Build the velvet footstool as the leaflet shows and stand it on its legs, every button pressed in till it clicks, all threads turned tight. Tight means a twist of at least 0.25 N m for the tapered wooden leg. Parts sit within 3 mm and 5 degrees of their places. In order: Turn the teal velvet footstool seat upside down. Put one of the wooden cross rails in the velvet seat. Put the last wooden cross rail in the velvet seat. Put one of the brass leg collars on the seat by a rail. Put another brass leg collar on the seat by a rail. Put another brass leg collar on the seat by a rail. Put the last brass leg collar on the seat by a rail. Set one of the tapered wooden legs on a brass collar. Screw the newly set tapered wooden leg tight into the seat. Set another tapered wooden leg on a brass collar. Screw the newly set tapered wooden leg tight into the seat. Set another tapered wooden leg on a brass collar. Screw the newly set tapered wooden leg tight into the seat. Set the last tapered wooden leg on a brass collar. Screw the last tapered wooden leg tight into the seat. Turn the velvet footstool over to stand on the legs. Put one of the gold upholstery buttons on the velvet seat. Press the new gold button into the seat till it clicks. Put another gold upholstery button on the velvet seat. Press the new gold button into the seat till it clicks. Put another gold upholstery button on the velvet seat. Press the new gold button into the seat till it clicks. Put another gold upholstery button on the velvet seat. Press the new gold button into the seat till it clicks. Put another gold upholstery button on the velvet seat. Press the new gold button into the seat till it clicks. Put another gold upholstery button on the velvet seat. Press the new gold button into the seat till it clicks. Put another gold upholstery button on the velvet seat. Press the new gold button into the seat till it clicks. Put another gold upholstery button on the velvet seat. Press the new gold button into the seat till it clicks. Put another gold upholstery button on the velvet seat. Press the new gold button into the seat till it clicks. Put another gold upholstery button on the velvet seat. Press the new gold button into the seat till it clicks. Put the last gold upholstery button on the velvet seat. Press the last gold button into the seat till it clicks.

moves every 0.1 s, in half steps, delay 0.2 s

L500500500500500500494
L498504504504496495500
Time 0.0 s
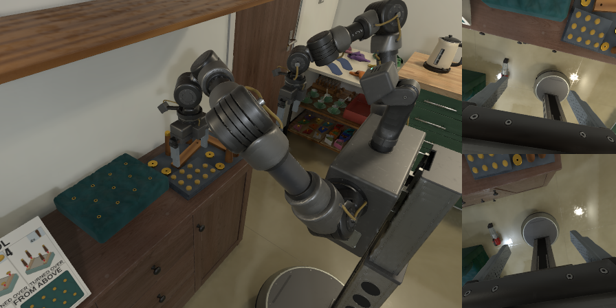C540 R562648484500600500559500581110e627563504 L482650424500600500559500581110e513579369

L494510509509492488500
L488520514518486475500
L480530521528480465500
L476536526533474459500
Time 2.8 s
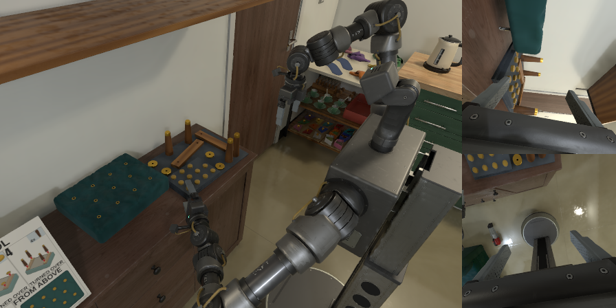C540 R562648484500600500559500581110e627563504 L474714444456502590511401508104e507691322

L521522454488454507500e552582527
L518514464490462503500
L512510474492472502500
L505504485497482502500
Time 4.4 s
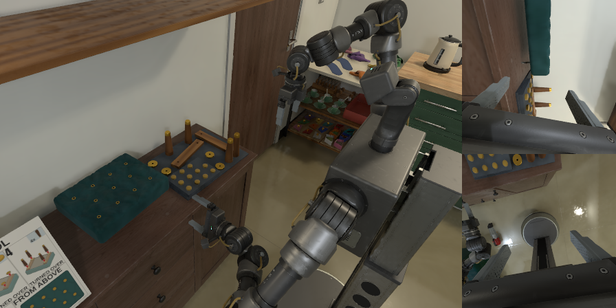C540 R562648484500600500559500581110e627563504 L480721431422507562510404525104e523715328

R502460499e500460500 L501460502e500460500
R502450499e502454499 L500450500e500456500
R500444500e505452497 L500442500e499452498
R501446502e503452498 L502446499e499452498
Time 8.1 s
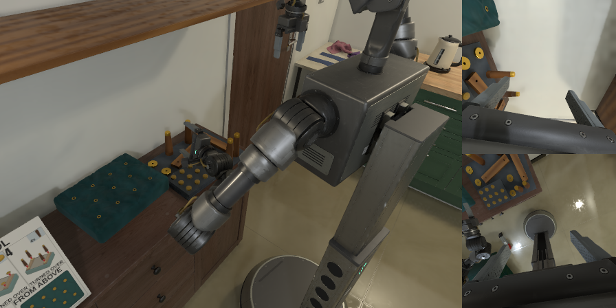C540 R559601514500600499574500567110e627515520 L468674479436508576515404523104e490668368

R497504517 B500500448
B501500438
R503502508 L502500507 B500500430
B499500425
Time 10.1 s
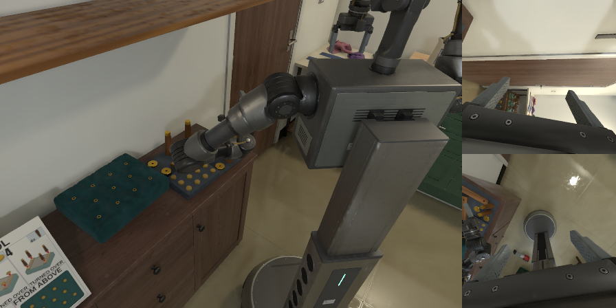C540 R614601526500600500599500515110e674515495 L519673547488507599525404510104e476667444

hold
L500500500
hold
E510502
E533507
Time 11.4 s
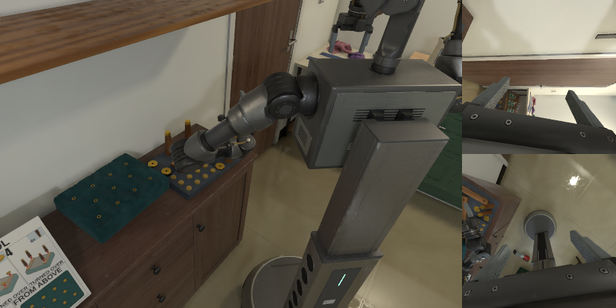C540 R614601526500600500599500515110e674515495 L519673547488507599525404510104e476667444

E562512
hold
hold
hold
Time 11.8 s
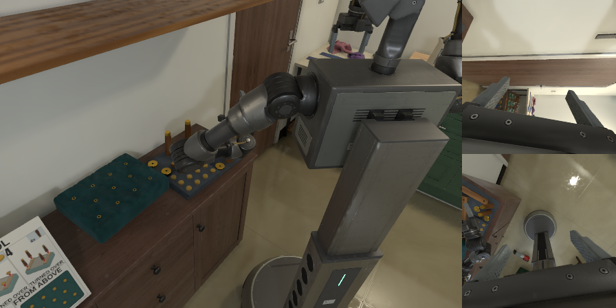C540 R614601526500600500599500515110e674515495 L519673547488507599525404510104e476667444

hold
hold
hold
L491504483503494504500
L478508463504486512500
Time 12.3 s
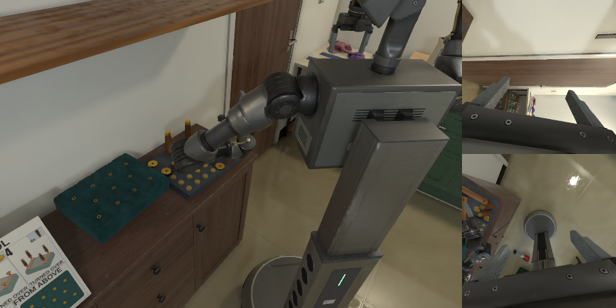C540 R614601526500600500599500515110e674515495 L519673547488507599525404510104e476667444

L462516435507474519500e544544431
L449520415508466525500e567556397
L441524402510460529500e582556376
L438522398511458531500e587542378
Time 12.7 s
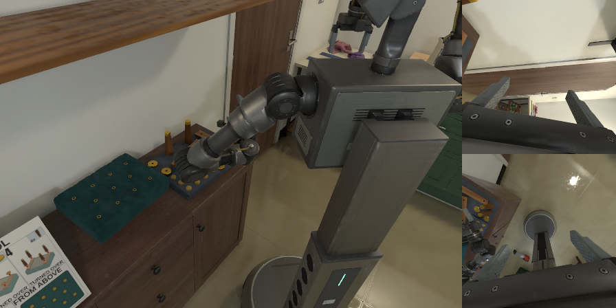C540 R613601527500600500599500515110e674515495 L513675538476502597532406510104e480672437

L439522394511458533500e591530381
L442522396509460533500e594520389
L442522396509460533500e598514398
L441522394509460531500e602508412
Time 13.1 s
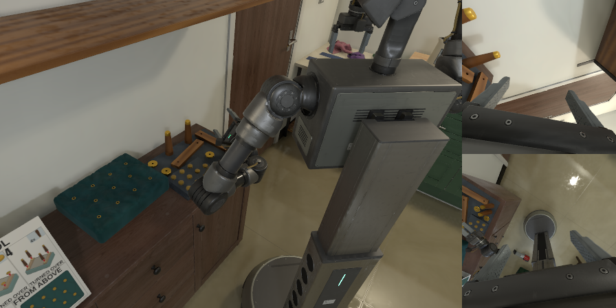C540 R614601526500600500599500515110e674515495 L501680517451488586549414515104e496680413

L442520396509462531500e602504426
L444520395509464531500e600502440
L444520397506468529500e588500456
L444522399506472525500e572500471
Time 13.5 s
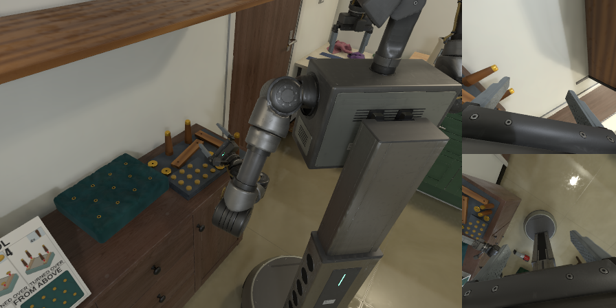C540 R614601526500600500599500515110e674515495 L489684496435470570561425526104e516682394

L441526402506478515500e559498477
L439530404507484507500e547494479
L438536410507492493500e527488476
L434542413507500481500e510480470
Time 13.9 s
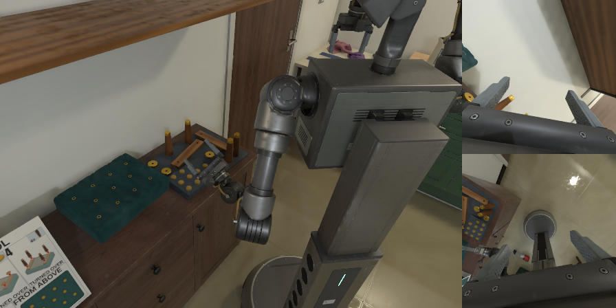C540 R614601526500600500599500515110e674515495 L477689475429457556567434534104e531681387

L433548417512506470500e499474466
L433552419514508461500e493472465
L434554423518508457500
L433556421517508455500
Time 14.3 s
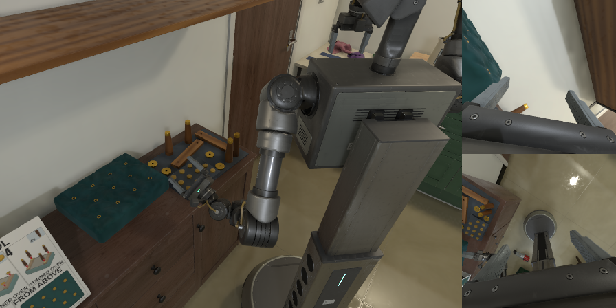C540 R614601526500600500599500515110e674515495 L464698458424464554557423528104e534678381

L434558423519506453500
L436558423521504452500
L438558422521502454500
L440554424520502457500
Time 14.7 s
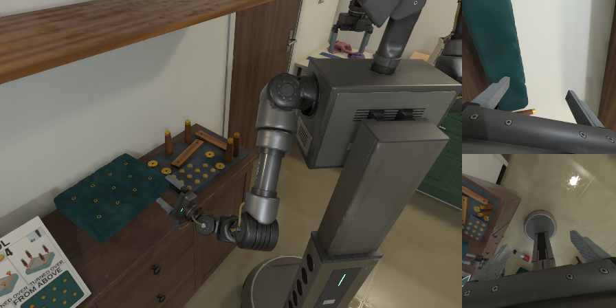C540 R614601526500600500599500515110e674515495 L450709442419482555530406515104e532672374

L452544438515500465500
L467530458511500476500
L485516478506498487500
hold
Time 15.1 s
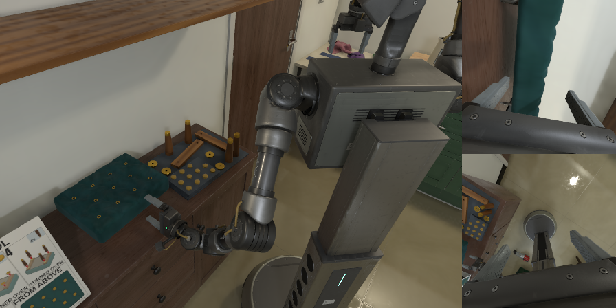C540 R613601526500600500599500515110e674515495 L439719428416497555504400502104e529668371

L500500500
hold
hold
L485506510
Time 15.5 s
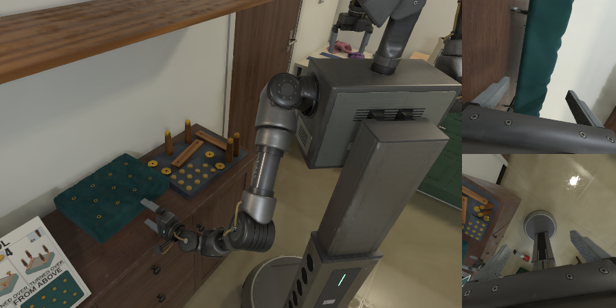C540 R614601526500600500599500515110e674515495 L438721426416500554500400500104e528668371

L469510521
L447512536e454518533
L430510547
L423506552
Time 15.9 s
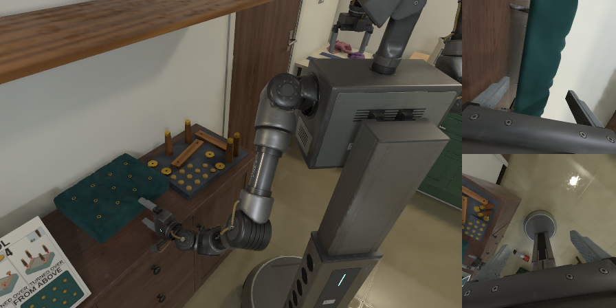C540 R614601526500600500599500515110e674515495 L434722429416500554500400500104e526670373

L425502550
L439500540
L458500529
L476500516500500498500
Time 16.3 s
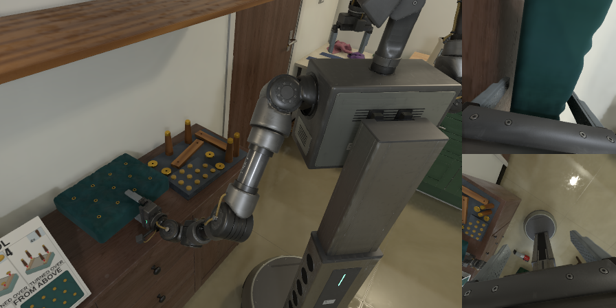C540 R613601526500600500599500515110e674515495 L418723439416499554501400500104e515674382

L487498508
L494500503
hold
hold
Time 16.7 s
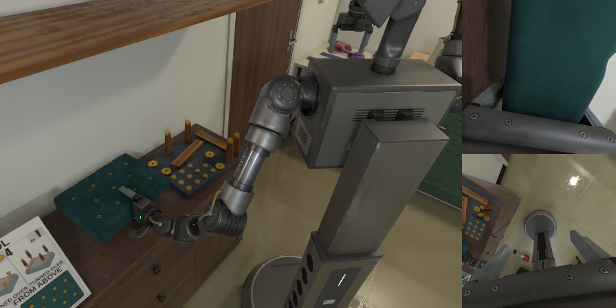C540 R614601526500600500599500515110e674515495 L414723442416500554500400500104e510675386

hold
hold
L498500502
hold
L500500500
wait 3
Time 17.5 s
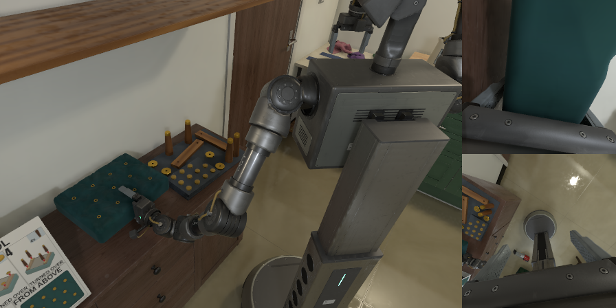C540 R614601526500600500599500515110e674515495 L414723442416500554500400500104e510675387

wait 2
L500500500500500500460
L500500500500500500460
L500500500500500500460
L500498502500500500460
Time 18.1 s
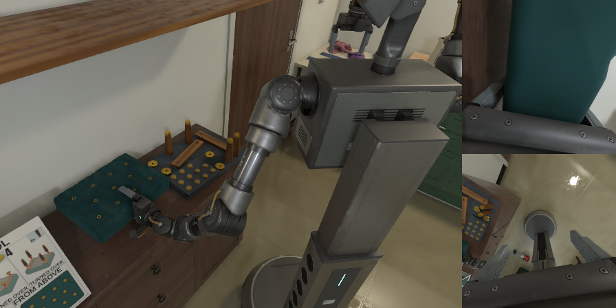C540 R614601526500600500599500515110e674515495 L414723442416500554500400500104e510675387

L500498500500500500460
L500500500500500500490
L500500500500500500490
L500500500500500500490
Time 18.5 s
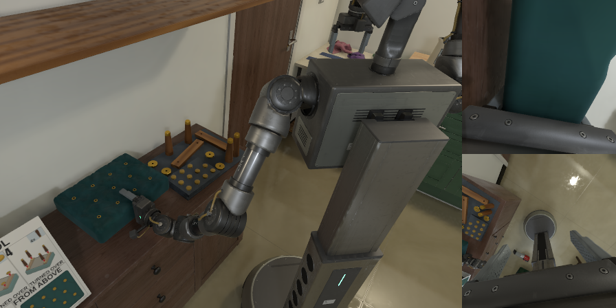C540 R613601526500600500599500515110e674515495 L414723442416500554500400500075e510675387

hold
L500494500
L502484502
L504464499498500502500
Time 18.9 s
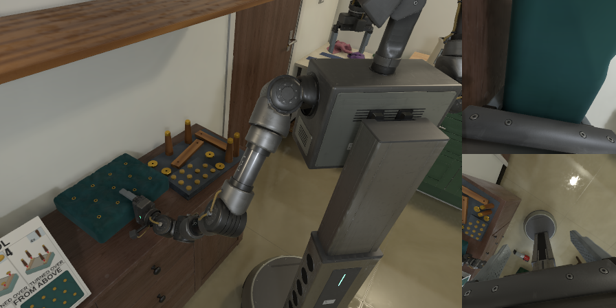C540 R614601526500600500599500515110e674515495 L414723442416500554500400500075e510675387

L511442492499502506500
L528422482499504518500
L544408471498504527500
L555408463497502531500
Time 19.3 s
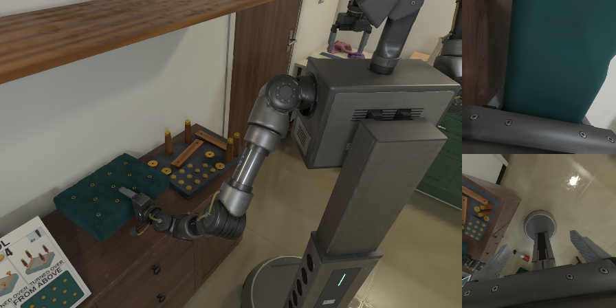C540 R613601526500600500599500515110e674515495 L414719441416504554497400503075e510670380

L559410461497502531500e536468454
L561416461495502531500e534470458
L559416461495502531500e534466458
L551426466496502529500e531472467
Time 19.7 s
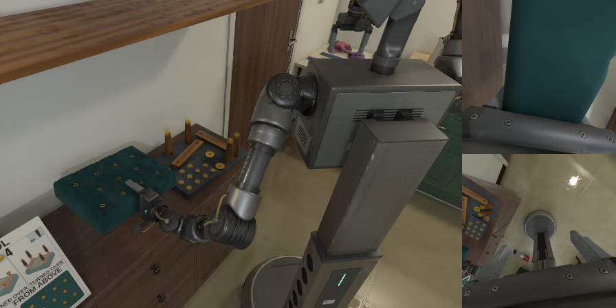C540 R613601526500600500599500515110e674515495 L424703435418493556514401508075e516662369

L541442476497500523500e525482478
L526462486486496526500e513492490
L511478494465492536500e496498501
L502488500445488549500e483502507
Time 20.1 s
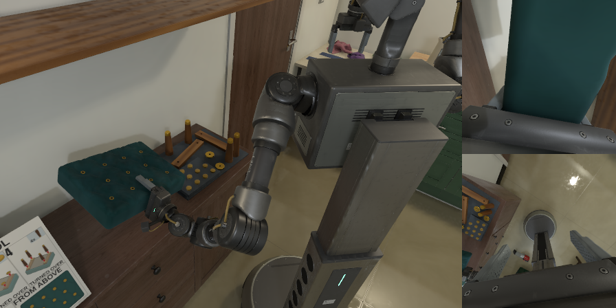C540 R613601526500600500599500515110e674515495 L434690428420484558529405514075e522654361

L500494502432484557500e479502507
L500492502423482564500
L502490502421480568500
L504490499421480568500
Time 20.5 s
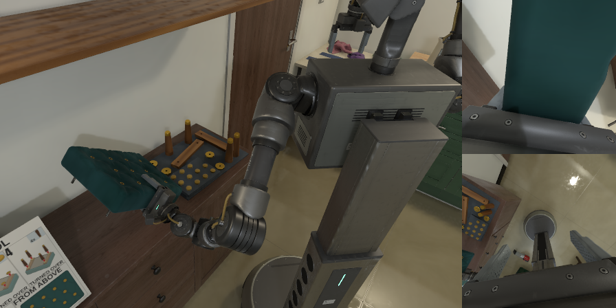C540 R613601526500600500599500515110e674515495 L435689427420483558551430550075e519651360

L504490499420478571500e475500510
L502490500419478569500e483498507
L502490502419480569500e497502505
L502490502419480567500e501504504
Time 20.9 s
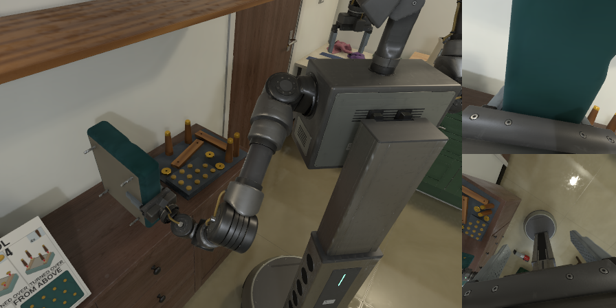C540 R613601526500600500599500515110e674515495 L435689427420482558558501581075e514650361

L502490500423478566500e507506503
L502490500434480560500e505508505
L504490499443484553500e505508503
L508498499459488538500e516510502
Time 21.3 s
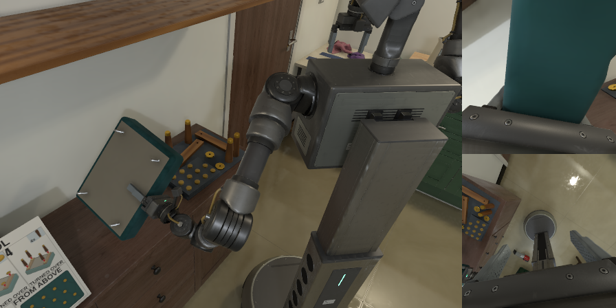C540 R613601526500600500599500515110e674515495 L435689427421482558531570564075e512650361

L515514492479494521500e532514499
L530536481487498510500e539522502
L543560473485498508500e539526506
L550574468479496509500e540530510
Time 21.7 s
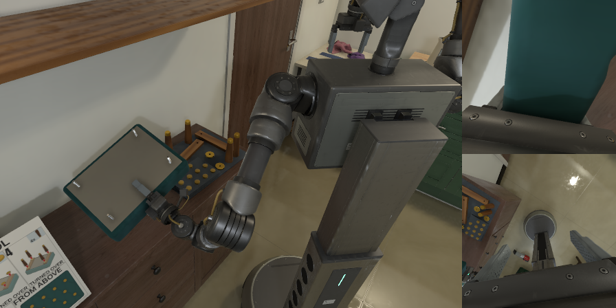C540 R613601526500600500599500515110e674515495 L436691426421482558506593537075e514651361

L550578468479496509500e543532514
L550578468481496507500e545534517
L550578468481496507500e546536521
L548576469483496507500e544538526
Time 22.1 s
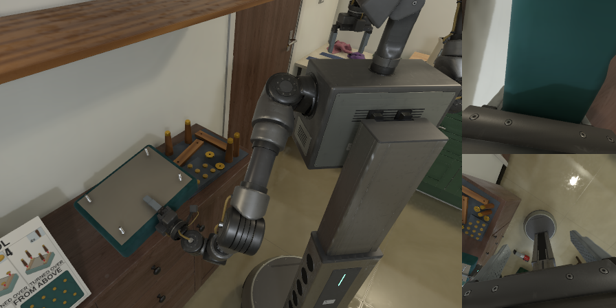C540 R613601526500600500599500515110e674515495 L445706420421490560503598521075e521657363

L544570471483496509500e541540530
L533558479489498508500e535538533
L521542489495498507500e526534537
L505530495e518532538
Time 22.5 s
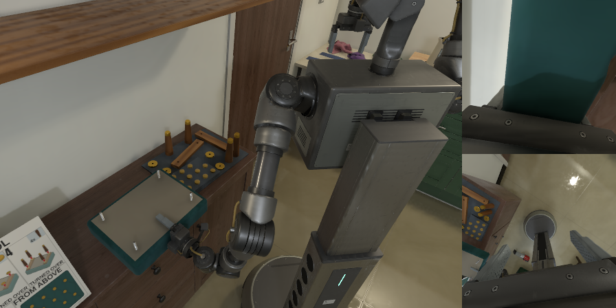C540 R613601526500600500599500515110e674515495 L454723413420499560502600505075e529664367

L502524500e516532540
L500518502e514528536
L502510502e511520533
L502506502e505510521
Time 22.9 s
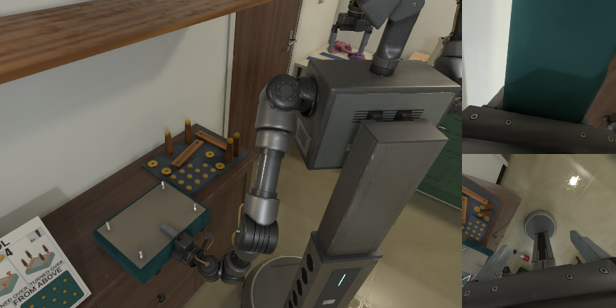C540 R613601526500600500599500515110e674515495 L457732412420501559502600501075e532671372

Le504504512
Le503500504
Le503496504
Le503496504
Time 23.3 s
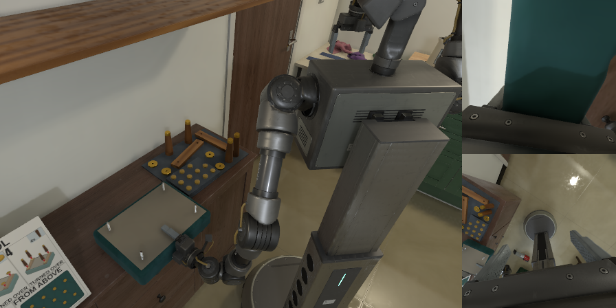C540 R614601526500600500599500515110e674515495 L457733412420499559499600501075e533675376

Le503496504
Le503496504
L500496500507500503500
hold
hold
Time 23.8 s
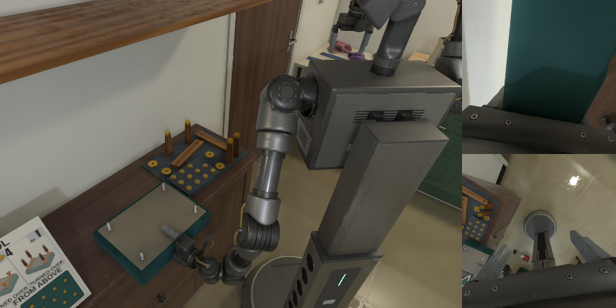C540 R614601526500600500599500515110e674516495 L457733412420498559499600501075e534675376

hold
L500496500507500503500
hold
hold
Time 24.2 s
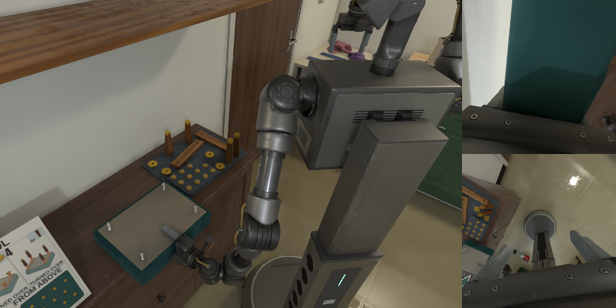C540 R614601526500600500599500515110e674516495 L457734412420497559498600502075e534676377

hold
L500500500498500498523
hold
hold
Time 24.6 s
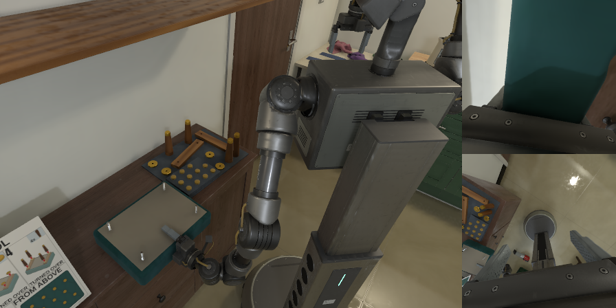C540 R614601526500600500599500515110e674516495 L457734412420496559497600502075e534676378

hold
hold
L508500497499498496500
L519502489497498494500
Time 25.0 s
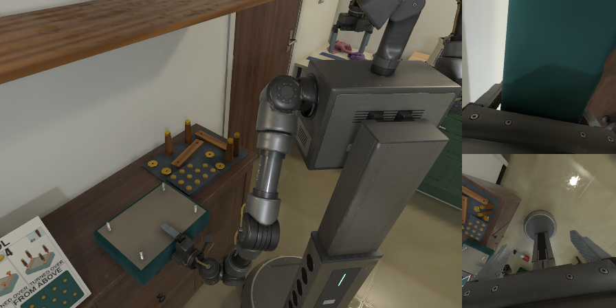C540 R614601526500600500599500515110e674516495 L457734411420498559498600501098e534675377

L540500472
L564498454
L582498443e573494487
L590498440500502500460e578494492
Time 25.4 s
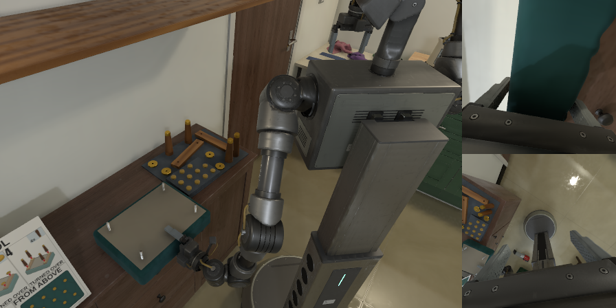C540 R613601526500600500599500515110e674516495 L462734408419500559500600500098e536673374

L589504462499506492460e558482485
L582516494495512482460
L577524531492518471465
L580532559490524461500
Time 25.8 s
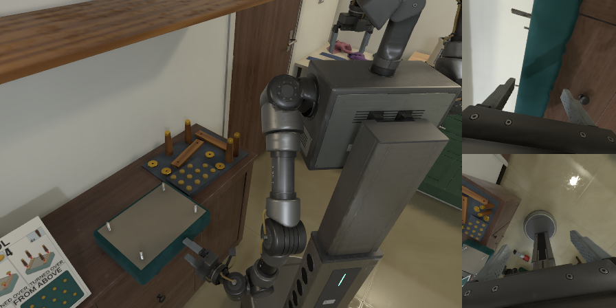C540 R614601526500600500599500515110e674516494 L480734398421504561504600499078e550671371

L585534578487528453500
L590532586484532450500
L593524591482534448500
L593518593482536448500
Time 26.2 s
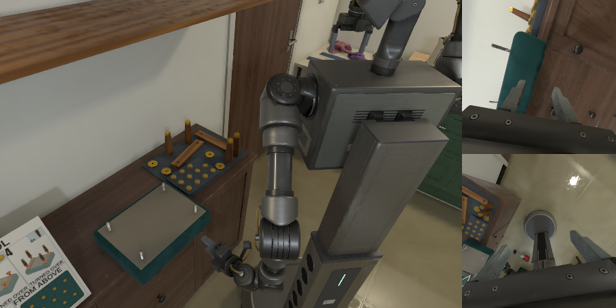C540 R614601526500600500599500515110e674516495 L497741411436529571530595489050e544658360

L589510596482538450500
L586502598482538450500
L580490601481540452500
L576480602481540454500
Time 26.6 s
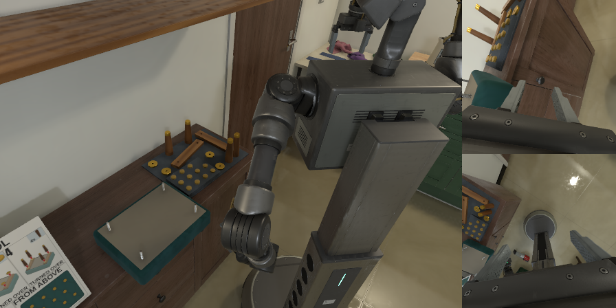C540 R614601526500600500599500515110e674516495 L515744429469555578556577468050e523648356

L568470601479540457500
L560462602480540461500
L548452602481540466500
L537446600481540470500
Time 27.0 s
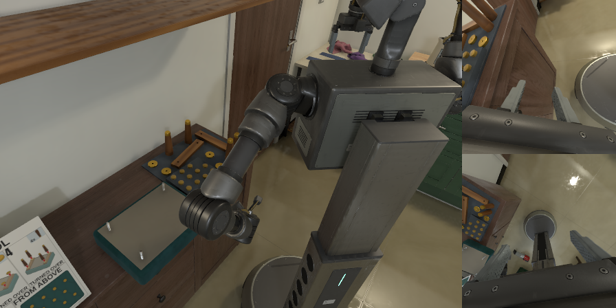C540 R614601526500600500599500515110e674516495 L530739449509569572564551443050e498646366

L526442595484538474500
L516440591485534480500
L506442582486532486500
L499442577488530490500
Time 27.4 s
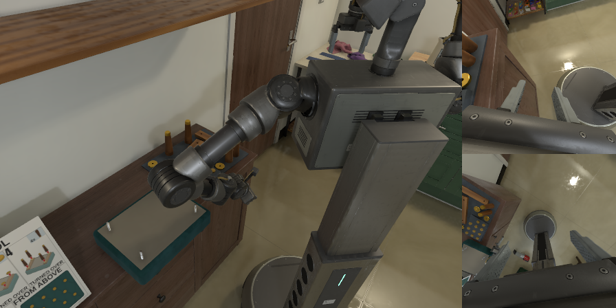C540 R613601526500600500599500515110e674515495 L538729469540572557555531422050e474645389

L493444574489528494500
L489444572491526495500
L483446573492526499500
L477446572492526501500
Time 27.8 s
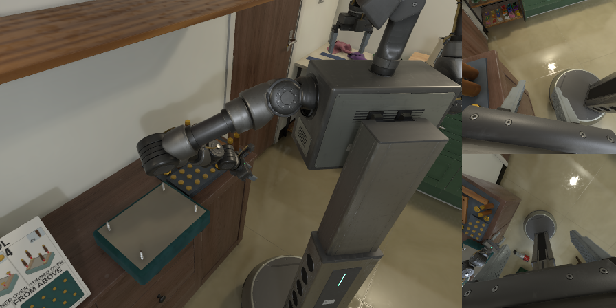C540 R614601526500600500599500515110e674515495 L538717484554573541540521411050e461640412

L471446577493526505500
L467448578493526507500
L462450583494528511500
L454452586496528515500
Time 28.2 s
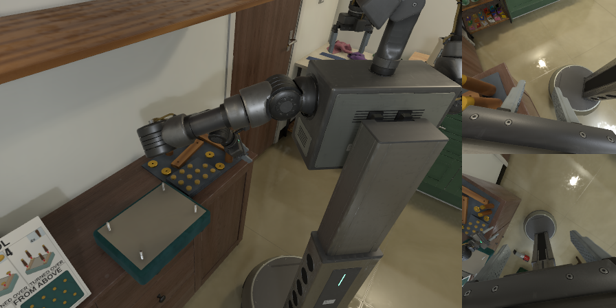C540 R614601526500600500599500515110e674515495 L533706499559576527523517404050e457639429

L449454589497530519500
L445460589497530521500e510476622
L441468590500530524500e508452622
L435476591500528526500e511438616
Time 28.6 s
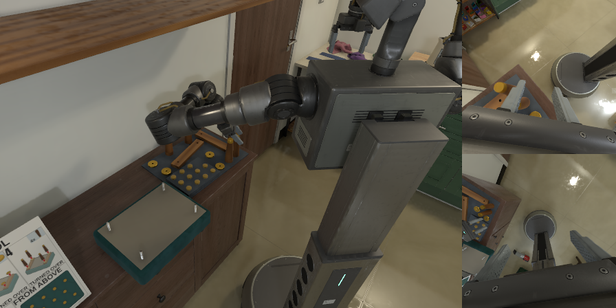C540 R613601526500600500599500515110e674515495 L523697516555582513501515401050e458641450

L433484593502530530500e519432612
L429490594503530532500e527426609
L425502594503532536500e536426604
L424512596505532536500e546430604
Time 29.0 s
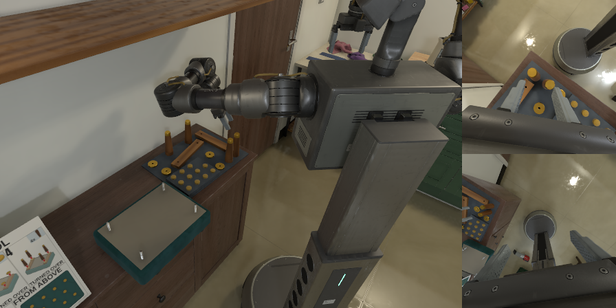C540 R614601526500600500599500515110e674516494 L510693535541591503478513403050e461630473

L424524596506532538500e558440601
L424532596506532540500e570448599
L432548585505530536500e574464588
L446564569504524530500e573494570
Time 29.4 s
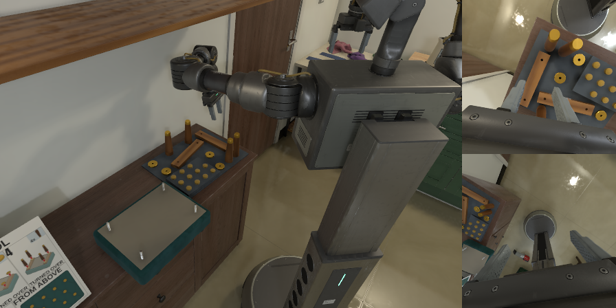C540 R614601526500600500599500515110e674515495 L495696553518598499455507411050e470616494

L466586544503516520500
L485606520504508512500
L495620505
L500622498
